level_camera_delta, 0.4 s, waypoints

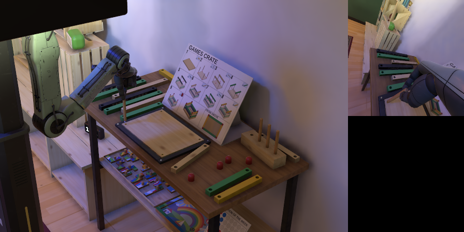R -203 1128 2020, 1 100 1, 16 -1 99, 0, tips 20 43 148, 22 69 150, 8 54 76, -14 52 67. Base. Camera 1289, 0 52 85, 100 0 0

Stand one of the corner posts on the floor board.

R499507500500500500500t502513496i502488496m500500500r500500500 B500500500
